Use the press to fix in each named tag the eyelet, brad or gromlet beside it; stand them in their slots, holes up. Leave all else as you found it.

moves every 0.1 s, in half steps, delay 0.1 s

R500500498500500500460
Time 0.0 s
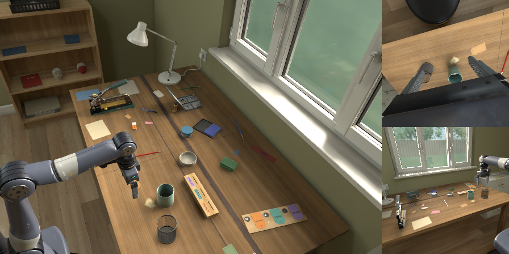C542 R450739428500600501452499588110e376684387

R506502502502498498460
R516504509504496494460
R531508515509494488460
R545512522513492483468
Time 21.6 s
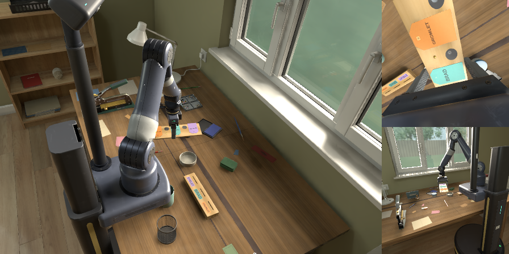C542 R481764535501600499484501599091e473629493

R434562553502502500500
R436560553
R438560553
R440560551
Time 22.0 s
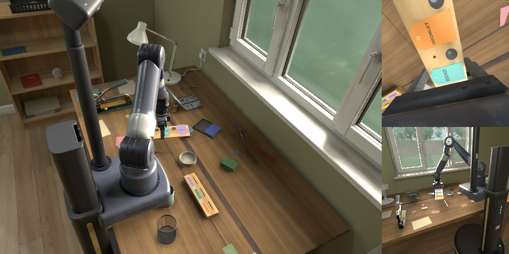C542 R467777547501600499485501599091e465641506

R448556542502502502500
R461552532
R479538517
R494524504
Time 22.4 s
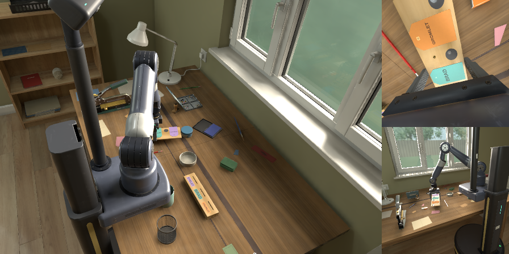C542 R460787552500600500486500599091e460652514

R500512498
R502506498
hold
hold
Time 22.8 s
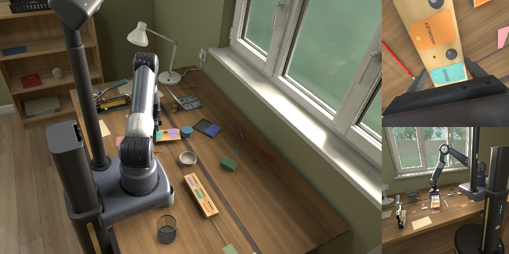C542 R460789552500600500486500599091e460654515

R500498500
hold
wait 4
R502498496
hold
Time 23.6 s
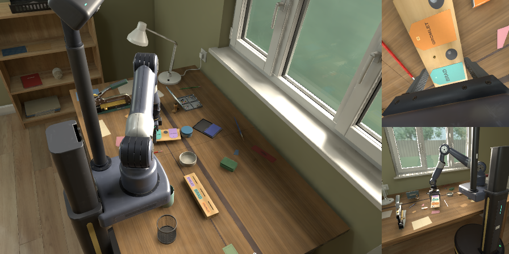C542 R460789552500600500486500599091e460654515

hold
hold
R494506498
R488514497
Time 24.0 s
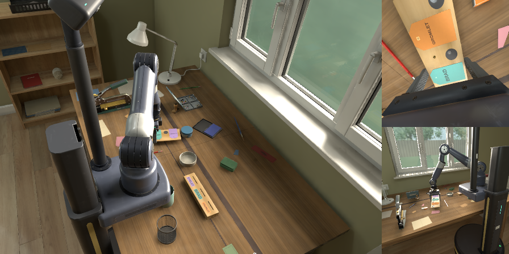C542 R460789552500600500486500599091e460654515

R490516498
R494512498
R498508498
R500506498
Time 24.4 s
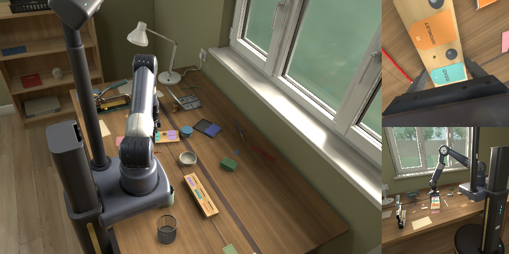C542 R458793552500600500486500599091e459657517

R500506498
R500506498
hold
R500502498500500498519
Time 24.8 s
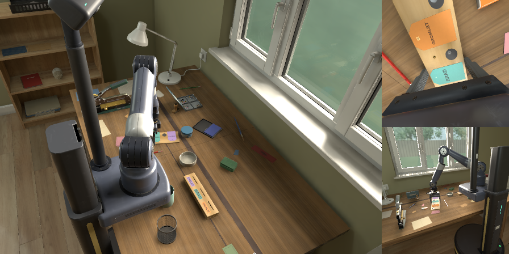C542 R458794552499600500486500599091e459658517

hold
R500500498
hold
hold
